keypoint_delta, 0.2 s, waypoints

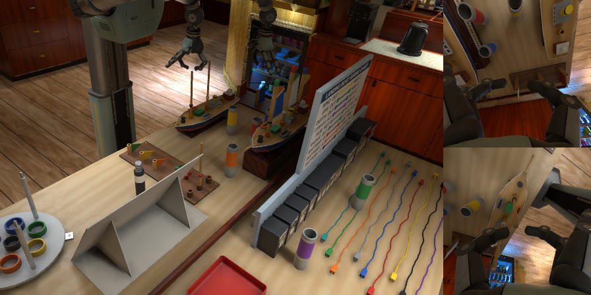R -90 582 1417, -3 100 5, -99 -4 13, 24, tips 0 -22 129, 23 103 129, 0 20 131, -23 102 129. L 226 585 1517, 0 100 0, -55 0 83, 32, tips 0 26 129, 23 -103 129, 0 -24 131, -23 -103 129. Base. Camera 1726, 4 57 82, 100 -7 0

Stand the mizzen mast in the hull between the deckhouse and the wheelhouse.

R508508445505501492499501509t500500500i500499501m500500500r500500500 L499499499504501498499501505t500500500m500500500r500500500 B501499500
